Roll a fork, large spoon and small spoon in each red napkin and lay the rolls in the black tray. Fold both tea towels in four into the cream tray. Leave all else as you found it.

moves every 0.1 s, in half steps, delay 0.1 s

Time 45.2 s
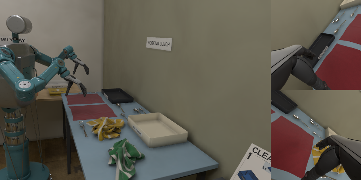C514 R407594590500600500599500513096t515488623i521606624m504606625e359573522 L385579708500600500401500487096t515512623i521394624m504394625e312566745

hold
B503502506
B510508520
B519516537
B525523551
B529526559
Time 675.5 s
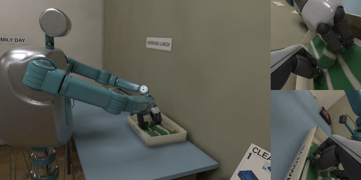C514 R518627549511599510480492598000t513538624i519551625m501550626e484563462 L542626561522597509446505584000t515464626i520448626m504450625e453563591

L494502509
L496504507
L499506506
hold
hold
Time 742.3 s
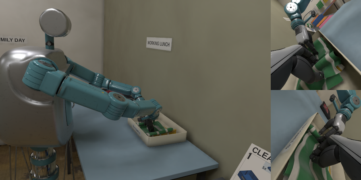C514 R533628536523597510480495598000t514547622i523549625m504549625e485565456 L523627559515597482456522587023t515473624i521435626m504435626e440571602

R505502489
R507502487 Lt500503501
R505502489
R504502493
Lt500502501
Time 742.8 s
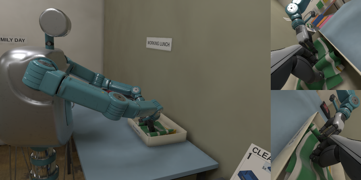C514 R534628533523597510480495598000t514547622i523549625m504549625e485565454 L523627559515597482456522587023t515473624i521435626m504435626e440571602

hold
hold
Ri497484493
Li500493500m500492500
Ri497484492 Li499489501
Ri499483492 Li499489501m500491500
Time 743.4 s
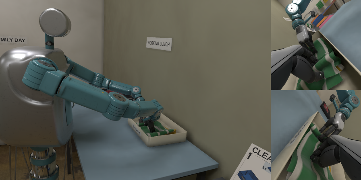C514 R534628533523597510480495598000t512547622i520550625m504549626e485565454 L523627559515597483456522587026t515473625i521432626m504431626e440571602

Li500488500m500491500
Li500490499m500490500
Li500490499m500490500
Li500490499m500490499
hold
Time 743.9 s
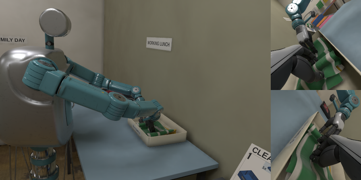C514 R534628533523597510480495598000t513547622i522549625m504549626e485565454 L523627559515597483456522587042t515473625i521415626m504416626e440571602

hold
Lm500498500
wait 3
R500504498
R503504495
R504504493
R505504489
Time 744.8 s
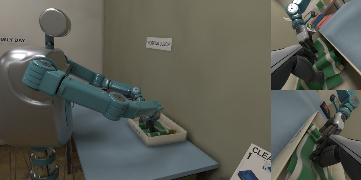C514 R534628533523597510480494598000t513547622i522549625m504549626e485565453 L523627559515597483456522587048t515472625i521409625m504411625e440571602

R505504487
R507504485
R507504487
R507504485
R507504485
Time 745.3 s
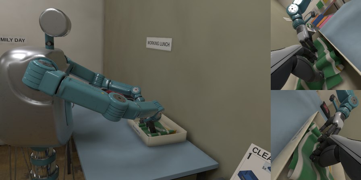C514 R535628530523597510480494598000t513547622i522549625m504549626e485565451 L523627559515597483456522587047t515472625i521409625m504411625e440571602

R507504487
hold
hold
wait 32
R504504491
R507504487
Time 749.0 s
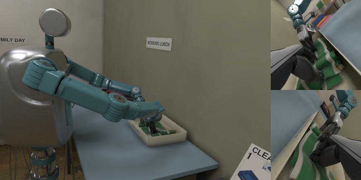C514 R535628529523597510480494598000t513547622i522549625m504550626e485566450 L523627559515597482456522587047t515472625i521409625m504411625e440571602

R507506485m501490495
R507504485
R505504485
R504504491
hold
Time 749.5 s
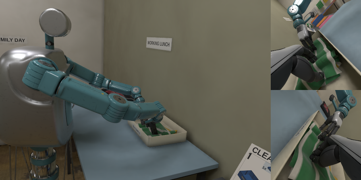C514 R537628526523597510480494598000t513547622i522549625m503549626e486566449 L523627559515597483456522587047t515472625i521409625m504411625e440571602

hold
R500500500500500500500 L500500500
hold
hold
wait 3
R500496500t505516493i498487494m501493496 L500496500t500515499i500511500m500510500
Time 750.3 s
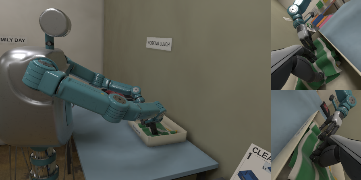C514 R537628526523597510480494598000t513547622i522549625m503549626e486566449 L523627559515597483456522587048t515473625i521409625m504411625e440571603

R500490500t503500498i499502499m500506499 L500488500t500517499
R502480498t502478502i501521502m500519500 L502478500t500517498
R502472498t502470503i500526501m500522501 L500470500t500504499
R500464500t502473503i500521500m501520500 L500464500504500501500t500498500
R498460500502500502500i499512499m501512500 L498458500510498502500
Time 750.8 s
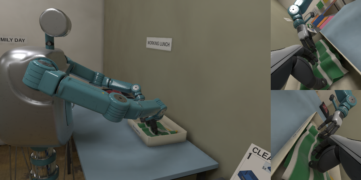C514 R537623526523597510480494598028t515526624i522570627m503568626e486564447 L523622559515597483456522587055t515490624i521420625m504420625e440569604

R496458499503500503500 L498456502514498503500t500497501
R497458497503500503500 L495456503514498503500
R493460494503500503500t500499500 L495458503514498503500
R492460492503500505500 L493460505516498501500
R492458490505498505500 L492464507516498501500
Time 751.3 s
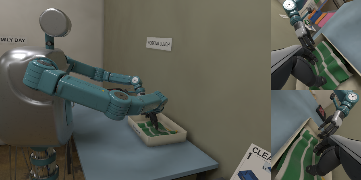C514 R535613525521597513480492598045t515517625i521577626m504576626e488560442 L522611560513599495454510588051t515486625i521420625m504420625e441562608

R492458490507498506500 L490466510516498503500
R491462486507500506500e504484472 L487468512516498503500e501466513
R492466482505500505500 L484470515514498503500e499466514
R490470481505500505500 L484474515512500503500
R491476484505500505500 L487480513510500502500
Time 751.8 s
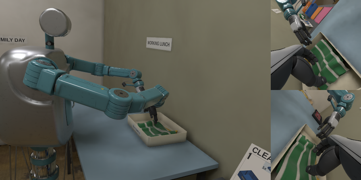C514 R533602522517597518480486597045t515517625i521577626m504576626e489556435 L518603563510599509453497588051t515486625i521420625m504420625e440553612

R495482487503500505500 L491488512509500504500
R496488491 L494492509
L497496503504500501500
L498498502
hold
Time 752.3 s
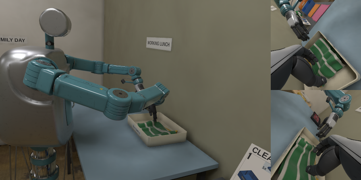C514 R532599519514597519481483597045t515517625i521577626m504576626e489555431 L516600566509598515453491588051t515486625i521420625m504420625e440550613

hold
hold
R493498494t500495500i500504500m500505500 L492498500498498500500t500506500i500494500m500494500
R485494486500502502500t500490500i500510500m500511500 L481494504500496500500t500512500i500489500m500488500
R476492478500506502500t500485500i500515500m500515500 L470490508500492500500t500516500i500484500m500484500
R471490473498508502500t500482500i500517500m500517500 L461488510500490500500t500518499i500483500m500483500
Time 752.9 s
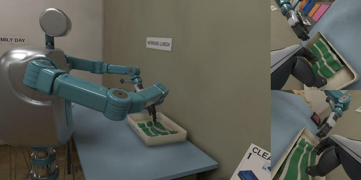C514 R530598518514597519481483597053t515513625i521581626m504581626e489555429 L515599566509598515451491587061t515491625i521415625m504415625e438550615

R463486465498508502500t500482499i500517499m500518499 L450486512500488498500t500516498i500488500m500484500
R456482460497510503500t500485498i500513498m500515499 L442482514500488498500i500491499
R452482457497510503500t500492498 L435480514500486500500
R452482459497510503500i500503499e484478443 L435482516500486500500
R452482459495510503500m500501500 L437482517500486500500
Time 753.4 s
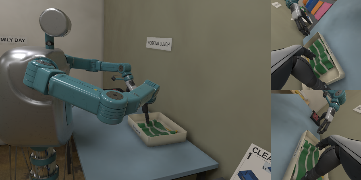C514 R519594508514598516491485598096t515489623i521605624m504606625e485552412 L499595570508598516441492580096t515512623i521396625m504394625e424547625

R452482457495510503500 L437480515500486500500
R454482457497510503500 L437480515500486500500
R454482457497512503500 L437482515502486500500
R454482457495512503500 L435482514502486500500
R452482457495510503500 L435482514500486500500
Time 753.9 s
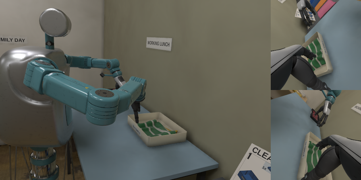C514 R506589496513599511501489599096t515488623i521606624m504607625e478547398 L483590574507598518431492572096t515512623i521396625m504394625e408543631

R452482459497510503500 L437480515500486500500
R454484459497510503500 L439482515500486500500
R459486462497508503500 L446484513500488500500
R466488470497508503500 L455486511500490500500
R476490478497506503500 L465490509500494500500
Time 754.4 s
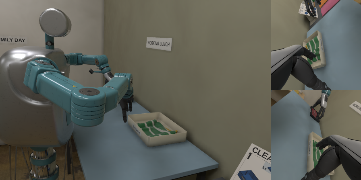C514 R496585486512599508510491599096t515488623i521606624m504607625e471544389 L468585577506598519423492564096t515512623i521396625m504394625e395539634

R483494484498504502500 L476494507500496500500
L489496504
R497500497
R500500500 L500500500
hold
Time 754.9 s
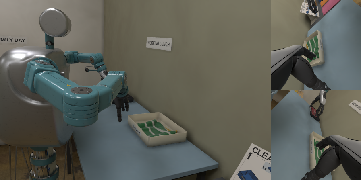C514 R491584482511599506513493599096t515488623i521606624m504607625e468543386 L462583579505598519421493561096t515512623i521396625m504394625e389537634

hold
hold
hold
hold
hold
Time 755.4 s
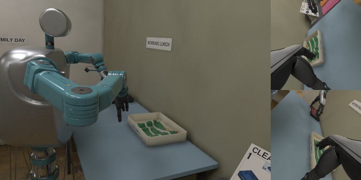C514 R491584482511599506513493599096t515488623i521606624m504607625e468543386 L462583579505598519421492561096t515512623i521396625m504394625e389537634

hold
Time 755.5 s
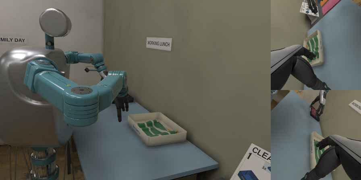C514 R491584482511599506513493599096t515488623i521606624m504607625e468543386 L462583579505598519421492561096t515512623i521396625m504394625e389537634

hold
hold
hold
hold
hold
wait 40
done
